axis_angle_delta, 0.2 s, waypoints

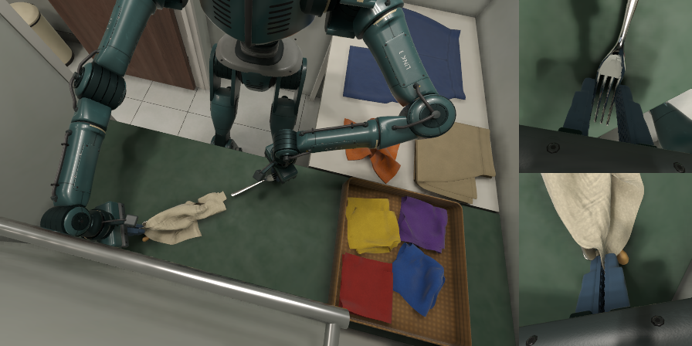R 602 -228 838, -9 24 -97, 89 46 3, 2. L 352 133 805, -1 1 -100, -80 -60 0, 24. Base. Camera 638 89 1530, -36 -2 -93, -17 99 5

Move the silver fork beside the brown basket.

right position: -0.2 -0.1 0.0; rotation: 0.00 0.00 -1.00 0.5; gripper: 0.0
left position: 0.0 0.4 0.2; rotation: 0.00 0.00 1.00 1.0; gripper: 2.0
base: 0.0 0.0 0.0
